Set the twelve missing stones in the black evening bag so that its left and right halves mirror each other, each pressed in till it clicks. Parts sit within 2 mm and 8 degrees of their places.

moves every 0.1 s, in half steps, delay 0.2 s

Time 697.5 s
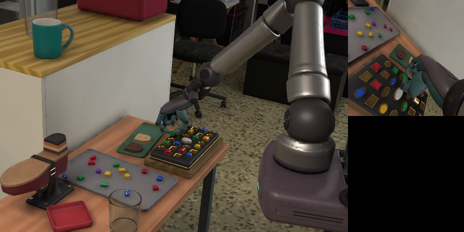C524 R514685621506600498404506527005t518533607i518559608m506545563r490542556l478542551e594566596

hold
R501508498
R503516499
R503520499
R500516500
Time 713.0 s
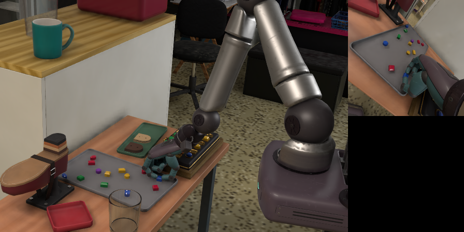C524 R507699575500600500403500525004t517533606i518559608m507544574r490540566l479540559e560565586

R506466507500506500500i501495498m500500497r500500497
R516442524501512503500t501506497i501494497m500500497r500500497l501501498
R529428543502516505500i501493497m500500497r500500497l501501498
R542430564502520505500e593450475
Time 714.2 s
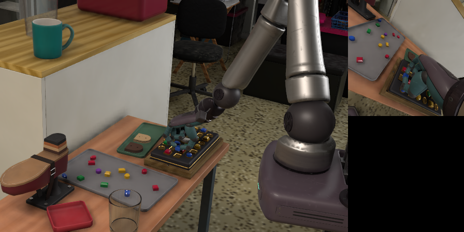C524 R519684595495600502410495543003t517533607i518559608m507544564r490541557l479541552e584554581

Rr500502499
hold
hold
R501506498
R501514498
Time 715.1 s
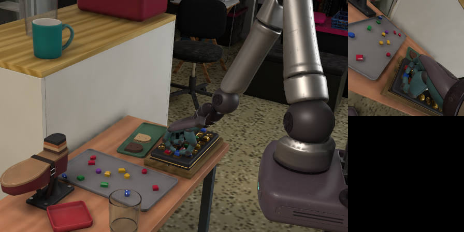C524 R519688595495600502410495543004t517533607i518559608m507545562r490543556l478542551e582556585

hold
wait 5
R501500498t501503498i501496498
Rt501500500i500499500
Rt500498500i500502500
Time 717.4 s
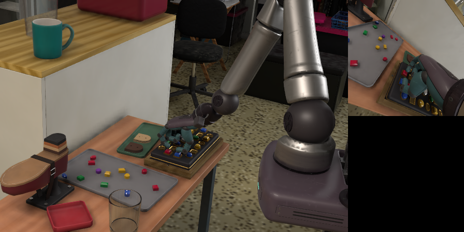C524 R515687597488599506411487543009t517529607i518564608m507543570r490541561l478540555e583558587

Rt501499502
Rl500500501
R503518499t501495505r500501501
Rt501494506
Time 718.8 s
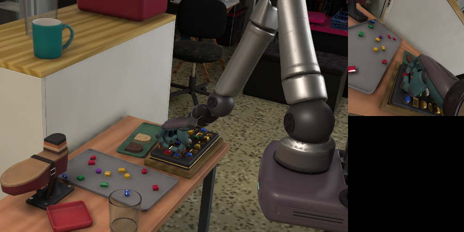C524 R512686596489599506415488552001t518535605i518559606m507543571r491540562l479540557e575557583

R415512466496558494500l500500501
R416516466493558495500
R417522465493558495500
R425526468493558497500
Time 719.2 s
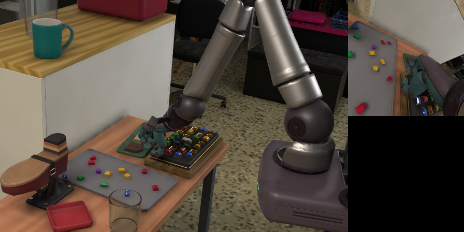C524 R497687591495600506437492577006t518532606i518563608m506543574r491540566l479539559e554556568

R438526471493554497500
R455524479493546497500
R471520486494532498500
R486516492496520498500
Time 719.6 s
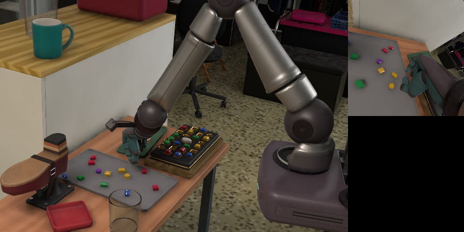C524 R484691585499600503467497594007t518532607i518563608m506543574r491540566l479539559e539563561

hold
hold
hold
hold
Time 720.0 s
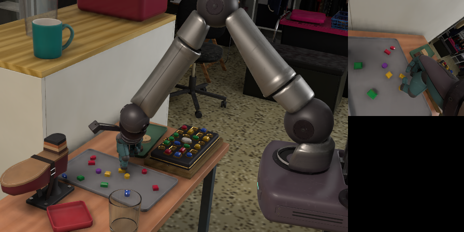C524 R480694583501600500481500598007t518532607i518563608m506543574r491540566l479539559e534568561

hold
R501498503
hold
R501496503
hold
R502498501
hold
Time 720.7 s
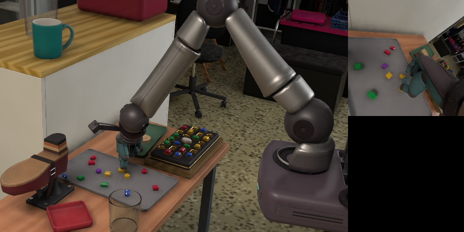C524 R480694583500600500482500598007t518532607i518563608m506543574r491540566l479539559e535568561

R502500501
R502506501
R502520501500498500500
R502530501500496500500
R502530501
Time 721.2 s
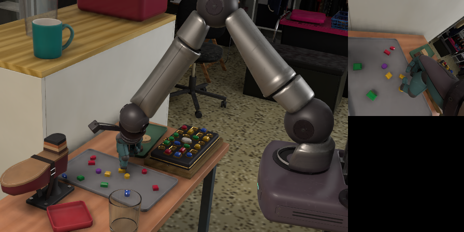C524 R480694583500600500482500598007t518532607i518563608m506543574r491540566l479539559e535568561

R502520501
hold
R502502501
hold
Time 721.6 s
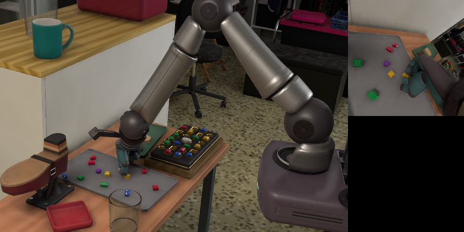C524 R479699583500600500480500598007t518532607i518563608m506543574r491540566l479539559e532571562

R502500501
hold
Rt500505500i501495500
hold
Ri500495500
Ri500495500
Rt500498499i500498499
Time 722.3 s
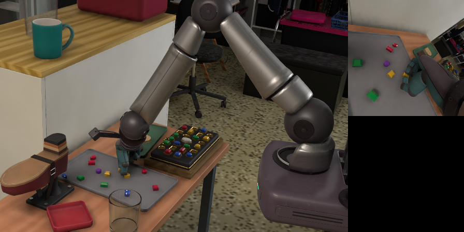C524 R479699583500600500480500598001t518535607i519560608m506543574r491540566l479539559e532571562

Rt501501498i501496497m500500498r500500498l500500498
R504494502500498500500i501497497m500500497r500500497
R507480503499492502500t500504498i500496498m500500497l500500497
R517462512499480502500t500505498i500496499m500500497r500500497
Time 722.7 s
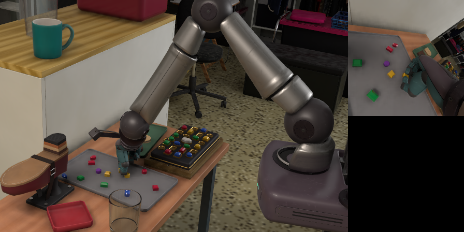C524 R479699583500600500480500598001t518534606i519557608m506543574r491540566l479539559e532571562

R537444525497462501500t500506497m500500497r500500497l501501498
R560440539496448498500t500507497i501494498m500500497l501501498
R575444547496440498500i501494497m500500497r499500497l501501498e597434522
R584456553496438498500t501507497m500500497l500500498e599446529
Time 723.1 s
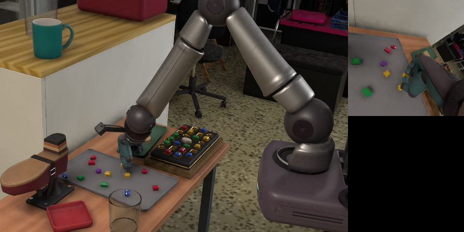C524 R482694585500600500469500595001t518534606i518557608m506543569r491540562l479540556e537566562

R587466555496438498500i501493496m500500497r500501497l500500498e602458541
R590476554495440496500e609472555
R590480554497440497500m500501498r500501498l500501498e619484568
R586484552497442497500e622496570
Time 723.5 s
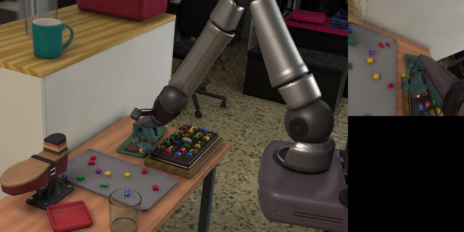C524 R496686594501600498437502577001t517534606i518557609m506543566r490540559l479540553e555555567

R579486549499450497500
R563494540499462497500m500501499r500501499l500501499
R537508525500478500500
R516518509500490500500
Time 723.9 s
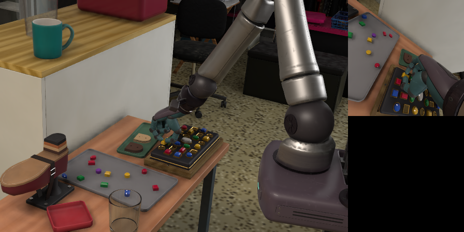C524 R511683603505600497414506551001t518534606i518557609m506544564r490541557l478541551e575553578

R504520502r499502500
R500514500
hold
hold
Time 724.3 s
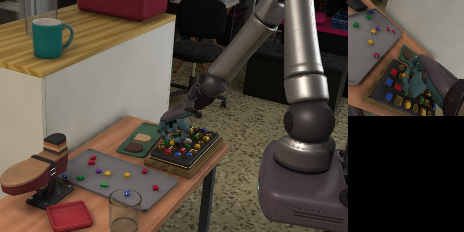C524 R515685606506600498410506542002t518534606i518557609m506545563r490542556l478542551e583556585

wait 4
R502498496
hold
hold
hold
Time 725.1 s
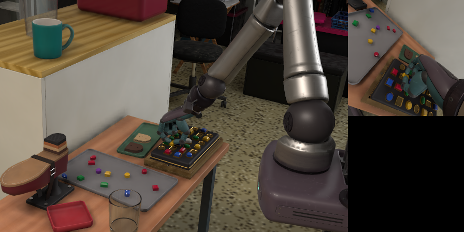C524 R515686606506600498410506542002t518534606i518557609m506545563r490543556l478542551e582557586

R503508499
R503514499
R502518501
R502514501
R502508501
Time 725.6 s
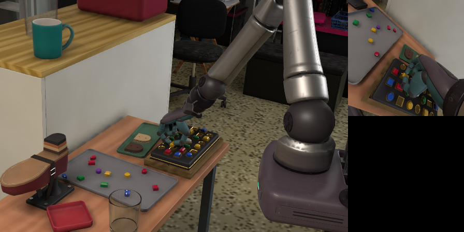C524 R516687606506600498410506542002t518534606i518557609m506545563r490543556l478542551e582558587

hold
R501500498
hold
hold
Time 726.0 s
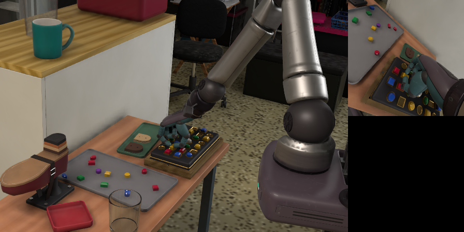C524 R516689606506600498410506542002t518534606i518557609m506545563r490543556l478542551e582560589

Rt500504499i501496498
Rt501500500i500499500
Rt500498500i500502500
Rt500495500i499505500
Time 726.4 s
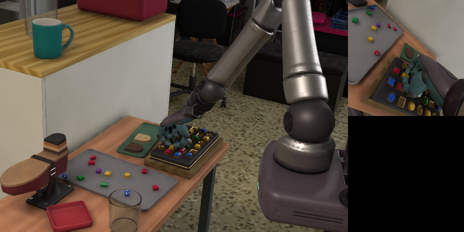C524 R515689606506600498410506542002t518534607i518557609m506545563r490543556l478542551e582560589

hold
Rt500499500i500504500m500499505r500500503l500499501
Rm500498507r500498506l501498505
Ri500501499m500498508r500499504l500498503
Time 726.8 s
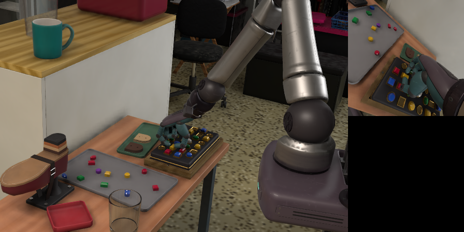C524 R515689606506600498410506542008t518530607i518561609m506545563r490543556l478542551e582560589

R501494498m500500506r500498505l501498505
R503484499501500503500l501499504
R495482502502500505500r500498503
R483486508504500511500m500500501r500500502
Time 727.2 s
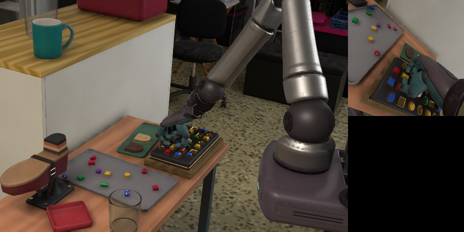C524 R515689606506600498410506542007t518531607i518563608m506543572r490542562l478540555e582559589

R478498510504500511500m500500501r500500502l500500502
R483508508m500500501
R496518500l500500501
R509528495
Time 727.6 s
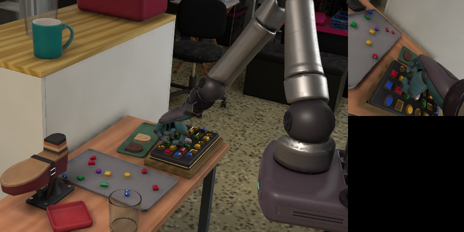C524 R513687607501600500409501542007t518531607i518563608m506543573r490541565l479539559e585560590

R512528492
hold
hold
Rt501495506
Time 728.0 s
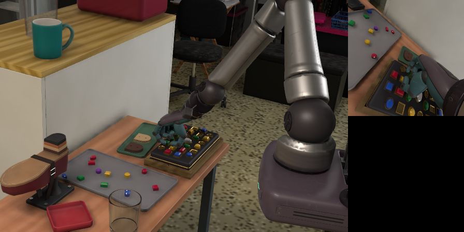C524 R513689608500600500409500542004t517535602i518563608m506543574r490540566l478539560e585563593

Rt501494507
Rt501493508
R500512500t502489509i500502500
R496502500t502487510
R494494499t502486510
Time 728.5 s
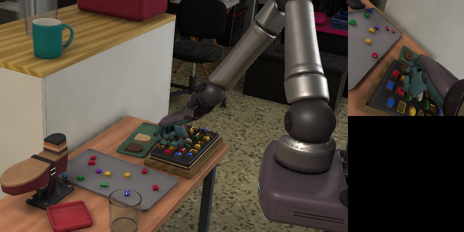C524 R513689607500600500409500542003t517535601i518563608m506543574r490540566l478539560e585563593

R493488491t502487508
R485486470t502489506
R464490441t501492504
R446500418t501497501
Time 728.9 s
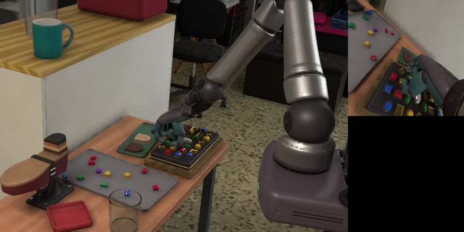C524 R512687607500600500410500543013t518526609i518565608m506543574r490540566l478539560e584561591

R435514407t499506496e416502477
R442528412t499508495e416516488
R452532425t499507496e425524496
R465530446e443526502
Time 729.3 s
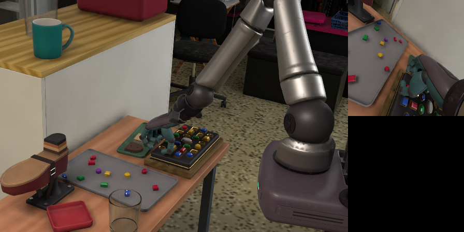C524 R502688594500600500409500542015t518524609i518565608m506543574r490540566l478539560e574559586

R478524465500502500500e460524507
R488518482e477518508
Re489510504
hold
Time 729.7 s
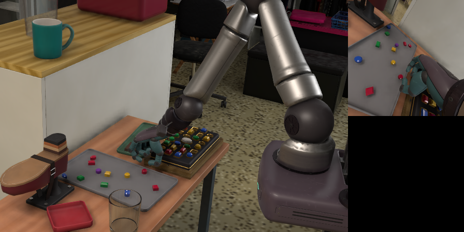C524 R496693585500600500410500543010t518529607i518565608m506543574r490540566l478539560e563563586

hold
hold
R503514499
R503528499
R503532499
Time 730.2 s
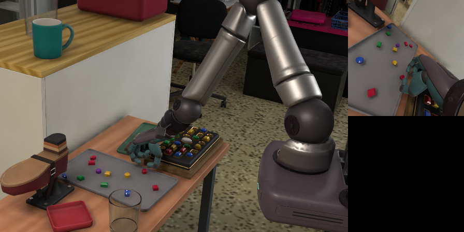C524 R495694584500600500410500543010t518529607i518565608m506543574r490540566l478539560e562565586

R502524501
hold
hold
hold
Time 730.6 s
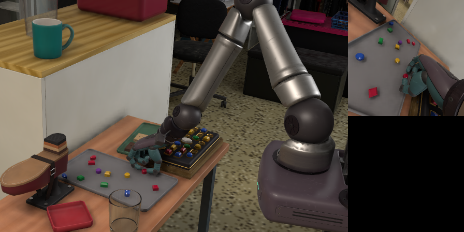C524 R496699584500600500410500543010t518529607i518565608m506543574r490540566l478539560e560569590

hold
Rt500502500i500495500
hold
Rt500502500i500495500
Rt500503500i501495500
Rt500503500i501495500
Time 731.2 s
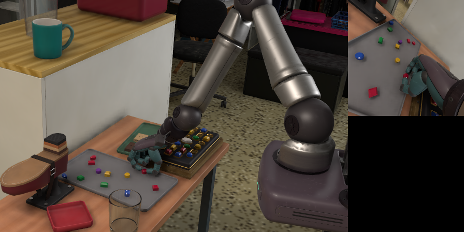C524 R496699584500600500410500543007t518531607i518561608m506543574r490540566l478539560e560570591

Rt500501500i500499500
Rt500501498i500498498r500500499l500500499
Rt501504497i501495497m500500497r500500497l501500498
Rt501506497i501494497l501500497
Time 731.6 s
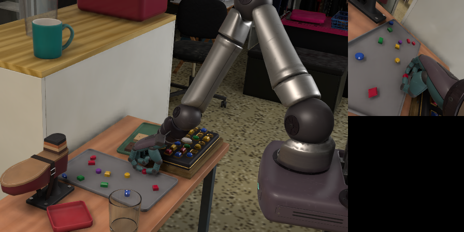C524 R496699584500600500410500543004t517532607i518559609m506543574r490540566l478539560e560570591

Rm500500497r500500497
R503492499t500505497i501493496m500500497r500500497l501501497
R504474502m500500497r500500497
R510450513m500500497r500500497l500501498
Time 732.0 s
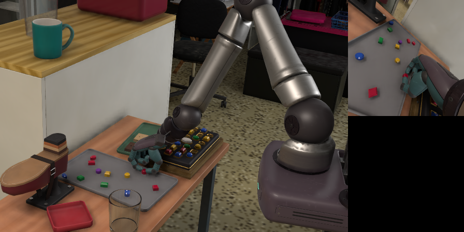C524 R496699584500600500410500543004t518532606i518559608m506544571r490540563l479539557e560570590

R519424532m500500497r500501497l500500498
R532418557
R544430580m500500497r500501497l500501498
R551454589
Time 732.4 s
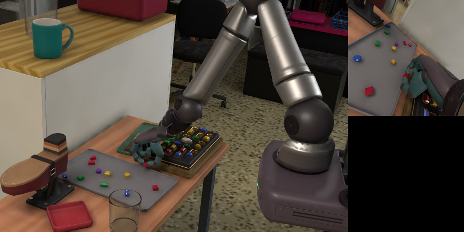C524 R497692586500600500410500543004t518533607i518559608m506544567r490541559l479540554e564563586

R549476588
R539496567500498500500m500501498r500501499l500501499
R523512538
R510520513
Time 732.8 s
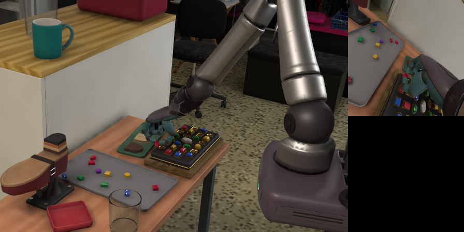C524 R505683601500600500410500543004t518533607i518559608m506544564r490542557l478541552e577556583

R501518503
R500512500
hold
hold
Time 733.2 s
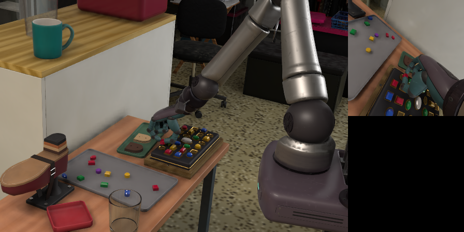C524 R507685606500600500409500542004t518533607i518559608m506545563r490542556l478542551e580559588

hold
R503506499
R503512499
R502516501
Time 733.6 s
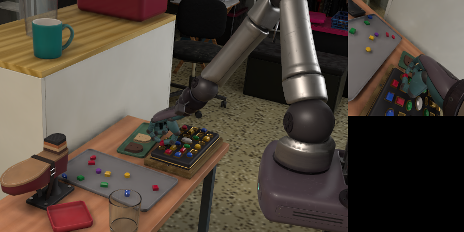C524 R507686606500600500409500542004t518533607i518559608m506545563r490542556l478542551e580560588

R500512500
R501508498
hold
hold
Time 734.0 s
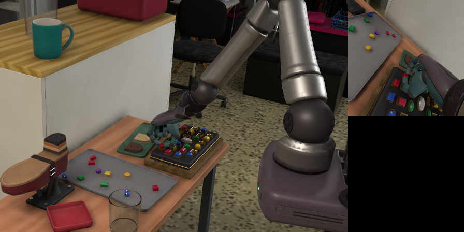C524 R507689606500600500410500543004t518533607i518559608m506545563r490542556l478542551e580562591

Rt500504498r500501499
hold
Rt499503499i501495497
Rt500501499i500498499r500499500
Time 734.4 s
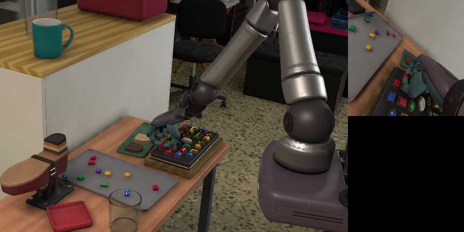C524 R507689606500600500410500543004t518533607i518559608m506545563r490543556l478542551e580562591

Rt500499500i500501500
Rt501496501i500503500
Rt500495501i499505500
Rt500498500i499505500m500499502r500499502l500499501
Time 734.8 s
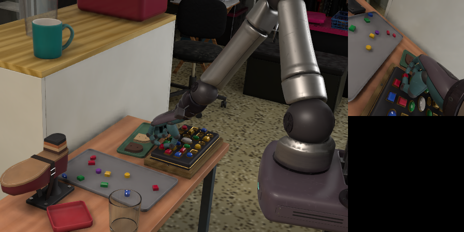C524 R507689606500600500409500542005t518532607i518560608m506545563r490542556l478542551e580562591

Rt500500499m500499506r500499506l501498503
Rt500501499m500498507r500500505l501498505
R502498501m500499507r500499503l501499505
R502488501m500500505r500500502l500500502
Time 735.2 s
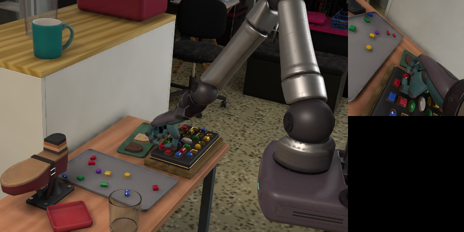C524 R507689606500600500409500542010t518529607i517565608m506543567r490541560l478540553e580562591

R499480502m500501504r500500502l500500502
R487482505r500500502l500500502
R474492511r499500502
R476504511i500499499r499500502l500500502
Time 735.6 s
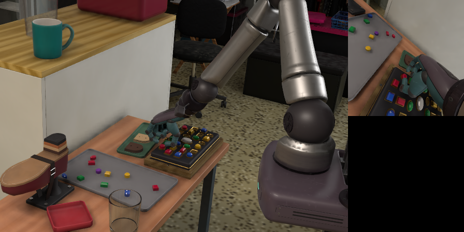C524 R507687606500600500409500542010t518529606i517565608m506543573r490541563l479539557e580561590

R487514505r500500502
R503524499
R511528494r500499501e510526533
R511526494e512524529
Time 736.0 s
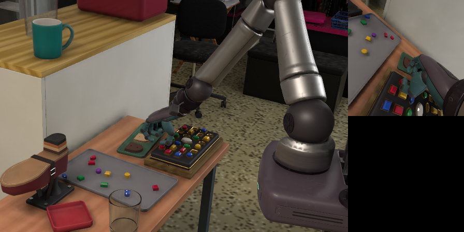C524 R504688608500600500410500543010t518529606i518565608m506543574r490541565l478539560e576562589

Rt500498503e508520523
hold
Rt500495506
Rt500494507
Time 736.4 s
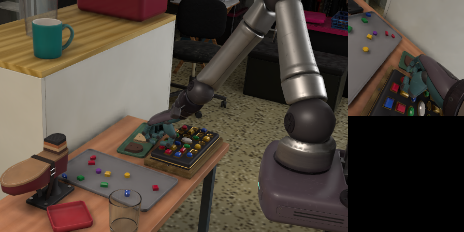C524 R505689607500600500410500543006t517533601i518565608m506543574r490540566l478539560e577563592

R503516499t500493507
R500506500t501492508
R496498500t501491508
R493490497t501491508
R491484485t501492507
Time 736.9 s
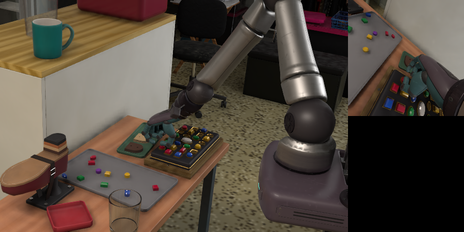C524 R504689607500600500409500543007t517532603i518565608m506543574r490540566l478539560e577563591

R477484457
R460488431
R447498414t500502498
R443508410t499505496
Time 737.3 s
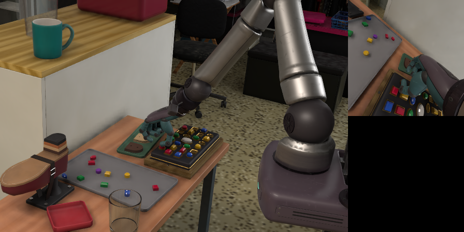C524 R502687605500600500410500543015t518524611i518565608m506543574r490540566l478539560e575561588

R443518410t499505496
R446524412e426516475
R452526423e435522483
R463526439t500501499
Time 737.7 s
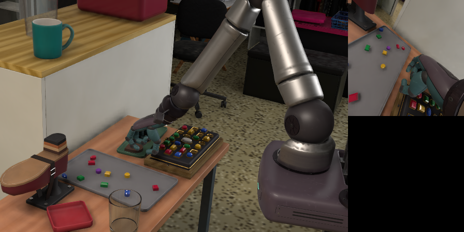C524 R492688590500600500410500543012t517527608i518565608m506543574r490540566l478539560e563560581

R475524457
R485518474
R494512489
hold
